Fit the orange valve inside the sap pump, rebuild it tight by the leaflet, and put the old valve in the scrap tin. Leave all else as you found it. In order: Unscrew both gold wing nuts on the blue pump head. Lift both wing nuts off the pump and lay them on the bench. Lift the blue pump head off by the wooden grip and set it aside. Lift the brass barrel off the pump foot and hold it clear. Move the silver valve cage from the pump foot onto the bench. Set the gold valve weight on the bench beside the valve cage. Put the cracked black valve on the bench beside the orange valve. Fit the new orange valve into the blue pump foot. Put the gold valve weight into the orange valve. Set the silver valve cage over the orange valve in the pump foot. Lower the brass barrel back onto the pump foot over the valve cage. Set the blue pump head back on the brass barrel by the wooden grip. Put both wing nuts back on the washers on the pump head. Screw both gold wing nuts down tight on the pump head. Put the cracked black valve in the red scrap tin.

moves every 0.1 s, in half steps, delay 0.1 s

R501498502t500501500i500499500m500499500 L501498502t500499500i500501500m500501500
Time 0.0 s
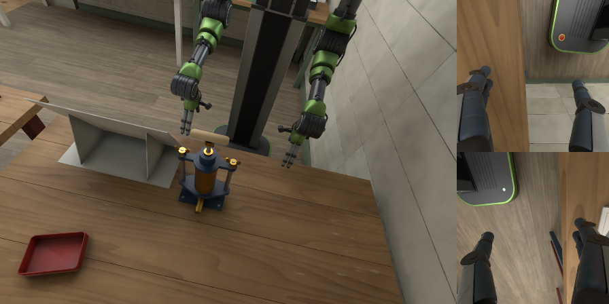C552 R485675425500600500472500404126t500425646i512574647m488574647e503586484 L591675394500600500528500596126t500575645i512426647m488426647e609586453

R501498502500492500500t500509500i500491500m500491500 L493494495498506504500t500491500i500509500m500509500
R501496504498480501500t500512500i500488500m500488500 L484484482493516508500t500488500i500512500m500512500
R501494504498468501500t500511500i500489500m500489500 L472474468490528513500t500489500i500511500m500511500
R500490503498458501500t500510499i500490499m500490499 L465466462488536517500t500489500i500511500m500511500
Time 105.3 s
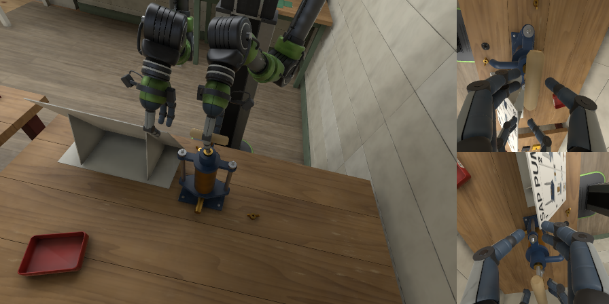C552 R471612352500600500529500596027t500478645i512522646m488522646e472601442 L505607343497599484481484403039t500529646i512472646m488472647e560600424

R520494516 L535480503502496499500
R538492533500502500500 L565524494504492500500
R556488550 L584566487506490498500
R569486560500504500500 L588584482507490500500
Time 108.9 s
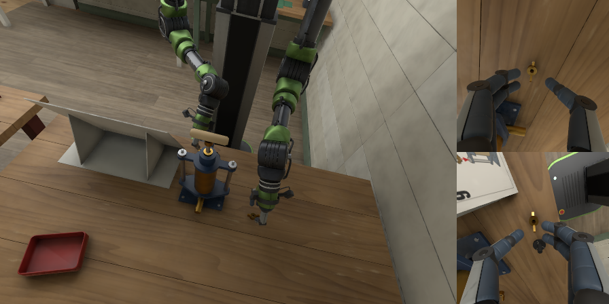C552 R498671391500600500543500590029t500477646i512522646m488522646e462603480 L550671322500600500506500400039t500529646i512472646m488472647e572601422

hold
hold
R501498502
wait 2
R501518502500504500500 L500518500t500495500i500504500m500505500
R499536503500506500500 L500536500500502500500
R499548503500506500500 L501548502i500504500
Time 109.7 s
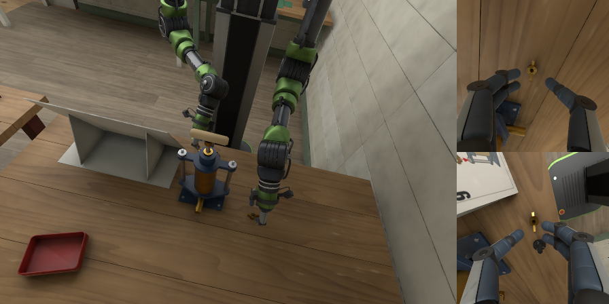C552 R498671391500600500543500590029t500477646i512522646m488522646e462603480 L549671322500600500506500400038t500528646i512473646m488473647e572601421

R499548503500506500500 L500546500t500497499
R499540503 L500540500498502501500t500493498i500505499m500505499
R499532503500504500500 L498530501t500499500i500501500m500501500
R499520503 L499520503500502500500
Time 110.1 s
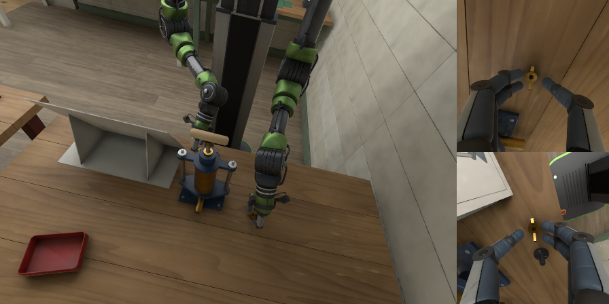C552 R498679391500600501546500589029t500477646i512522646m488522646e463603478 L549680322500600500505500400028t500523645i512477646m488478647e572600419

Lt500503501i500499501
Lm500499500
Lm500499500
hold
Lt500501500
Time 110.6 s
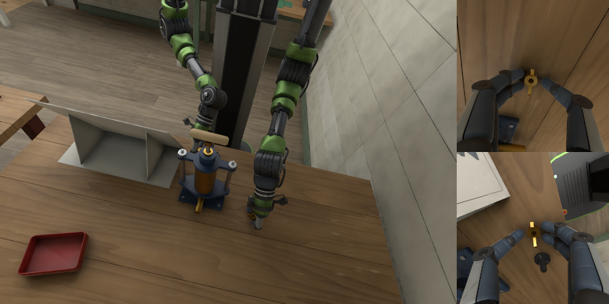C552 R498682391500600501547500588029t500477646i512522646m488522646e463603477 L549682322500600500504500400029t500524645i512477647m488478646e571600419

Lt500502500
hold
R500500500
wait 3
Rt500504500i500497500m500497500 Lt500497500i500505500m500504500
Rt500505500i500496500m500496500 Lt500496500m500505500
Rt500505500 Lt500495500i500505500
Rt500505500i500496500m500496500 Lt500495500i500505500m500505500
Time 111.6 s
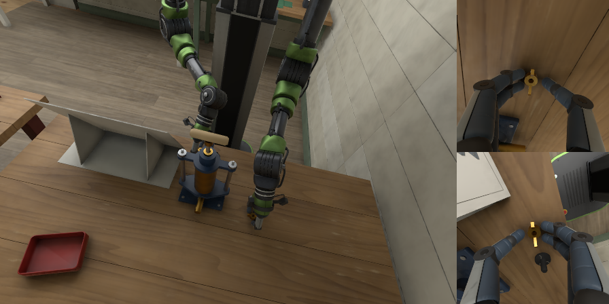C552 R498682391500600501547500588023t500480646i512520646m488520646e463603477 L549682322500600500504500400023t500522645i512481647m488481647e571600419

Rt500505500i500496500m500496500 Lt500495500i500505500m500505500
Rt500505500i500496501m500496501 Lt500495500i500505500m500505500
Rt500505500i500496501m500496501 Lt500495500i500506500m500505500
Rt500500499i500501500m500495500 Lt500501500i500501500m500505500
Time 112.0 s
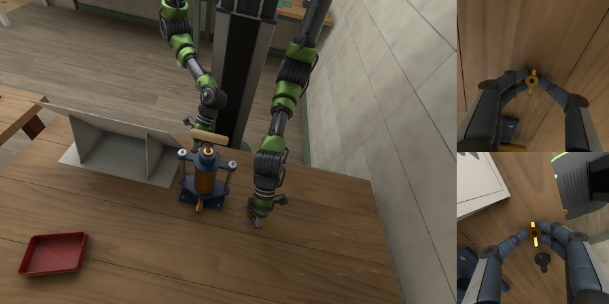C552 R498682391500600500547500588015t500485646i512516647m488516647e463603477 L549682322500600500504500400014t500517646i512485647m488486647e571600419

Rt500502499i500498499m500498499 Lt500498499i500502499m500501499
Rt500506498i500495498m500497498 L501500502t500495498i500505498m500502499
Rt500510497i500493498m500495498 Lt500491497i500507498m500504498
Rt500508497i500494498m500496498 Lt500490497i500507498m500505498
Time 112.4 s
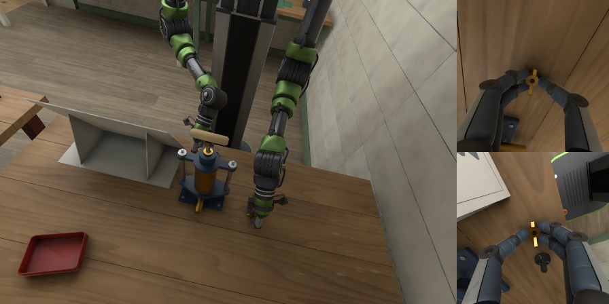C552 R498682391500600501547500588014t500485646i512516647m488515647e463603477 L549682322500600500504500400013t500517645i512486647m488487647e571600419

R500494500 L501494502i500507497m500506498
R500472500t500506498m500495499 L499472503t500492497i500508497
R501446497m500495498 L499444503
R508418479498496501500 L491410508498504501500
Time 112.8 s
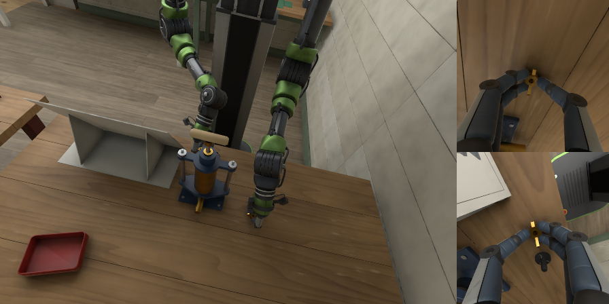C552 R498681391500600501547500588012t500487645i512516647m488515646e463603478 L549681322500600500504500400011t500515645i512486647m488487646e572600419

R515402457498492501500 L484388512500506500500
R522398434500488500500i500493498 L474376519500510500500
R524400423500486500500 L471372521500512500500
R518400417500484500500 L467372523500512500500
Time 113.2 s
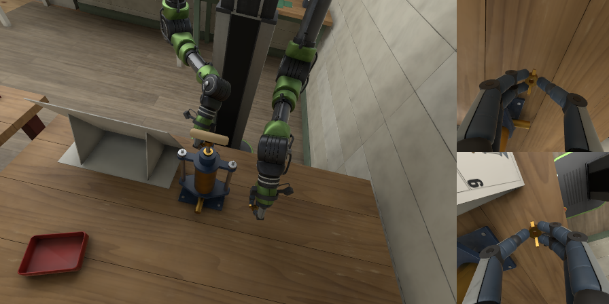C552 R500666385500600500544500590012t500486645i512516647m488514646e465603475 L547664324500600500501500400011t500515645i512486647m488487646e573601424

R509398421500484500500t500507497 L466372524502512499500
R491392434500484500500 L464372525502512499500
R474386448500484500500 L464372525502514499500
R458384460500484500500t500507497m500495498 L462376529501514502500
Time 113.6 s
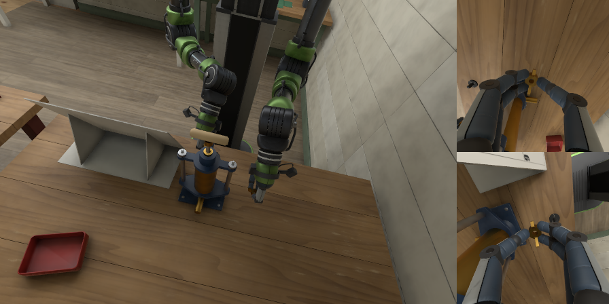C552 R502649371500600500536500593011t500487645i512515647m488514646e471604465 L541643327500600500494500400011t500515645i512486647m488487646e572602425

R450384466500484500500 L457386532501514502500
R446390463500484500500 L445412537
R447400454498484501500 L434442542502506499500
R456426438 L433472543
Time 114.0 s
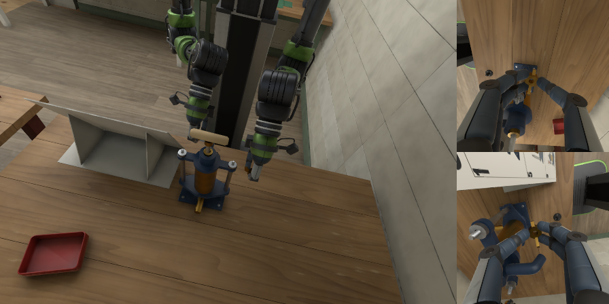C552 R494630364500600500526500596011t500487645i512515647m488515646e473604458 L534623332500600499486499401011t500515645i512486647m488487646e569601423

R464456426 L438490540
R475480424 L459502529
R482496431 L479508516
R493504455500500500500i500492497 L495510508
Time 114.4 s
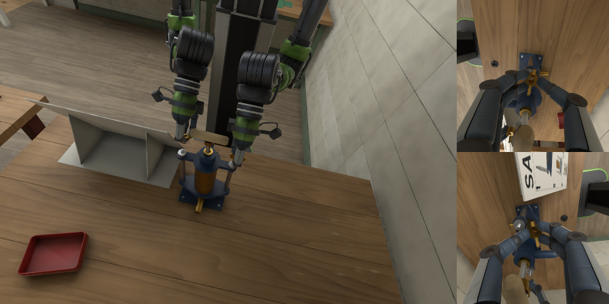C552 R487620352500600500522500598011t500487645i512515647m488515646e475602445 L524620339500600500485500401011t500515645i512486647m488487646e566601424

R498508478 L499508503
R500508496
R501506502
hold
